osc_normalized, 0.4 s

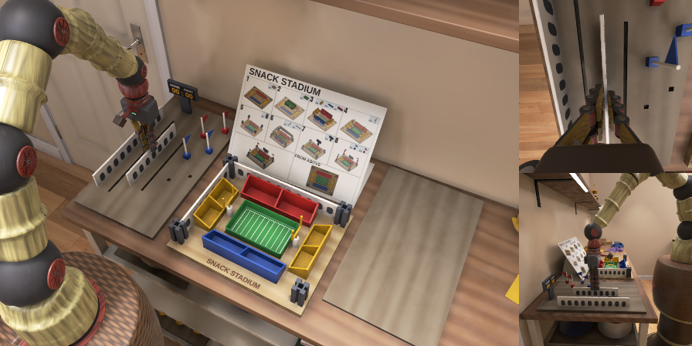R 566 221 76, 0 0 -100, 5 -100 0, 5. Base. Camera -91 -569 1085, 55 34 -76, 51 -86 -1

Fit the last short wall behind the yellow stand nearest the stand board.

[-0.009, -0.056, 0.329, 0.000, 0.000, 0.000, 1.00, 0.000, 0.000, 0.000]
